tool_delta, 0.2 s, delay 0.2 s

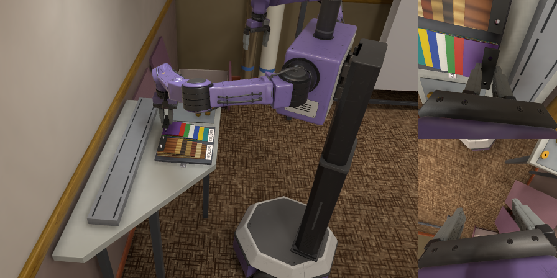R 233 678 1554, 0 100 0, -91 0 -42, 94. L -157 857 1188, 0 100 0, -100 0 8, 25. Base. Camera 935, 1 63 78, 100 -2 0

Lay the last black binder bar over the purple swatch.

R500500500 L500500505500500500492 B500500500
